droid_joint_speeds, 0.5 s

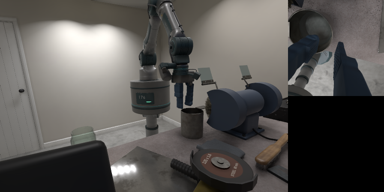R joints -30 44 98 0 38 166, 531 290 153, 0 0 -100, 70 -71 0, 35. Torso joints 386. Camera 1131 322 314, -93 -31 -19, -31 95 -6

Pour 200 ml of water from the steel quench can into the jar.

[-0.03, 0.21, -0.04, 0.00, -0.17, 0.03, 0.61, 0.000]
